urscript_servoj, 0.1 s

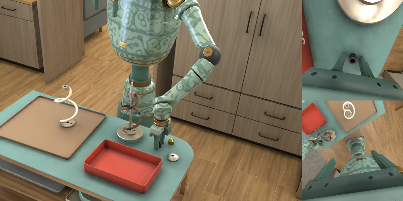R joints 123 10 -90 108 -91 103 -115, 285 24 518, 0 0 -100, 0 -100 0, 110. L joints 33 59 -76 80 79 -58 -35, 331 421 14, -1 1 -100, -98 -20 0, 40. Torso joints 512. Base. Camera 1405 1222 1108, -66 -53 -54, -66 75 6
servoj([2.1446, 0.1694, -1.5784, 1.8932, -1.5881, 1.7934, -2.0025]) # right
rq_move(0) # right
servoj([0.5757, 1.0276, -1.3275, 1.4041, 1.3813, -1.0209, -0.6154]) # left
rq_move(162) # left
set_torso([0.512])
set_base([0.000, 0.000, 0.0000])

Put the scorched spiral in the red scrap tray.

servoj([0.5778, 1.0370, -1.3270, 1.4211, 1.3813, -1.0284, -0.6051]) # left
